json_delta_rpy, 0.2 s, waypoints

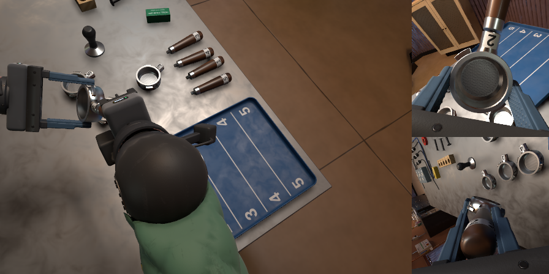R 755 107 302, 16 75 -64, -12 -63 -77, 29. L 732 210 224, 80 -50 -32, -58 -55 -59, 69. Camera 679 -119 708, 35 26 -90, 76 -65 11

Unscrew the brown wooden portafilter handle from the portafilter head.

{"right": {"position": {"x": -0.6, "y": 0.0, "z": 3.3}, "rotation": {"roll": -4.3, "pitch": -32.3, "yaw": 28.5}, "grip": 0.18}, "left": {"position": {"x": 0.0, "y": 1.5, "z": -0.1}, "rotation": {"roll": -0.1, "pitch": 0.2, "yaw": 0.4}, "grip": 0.54}}
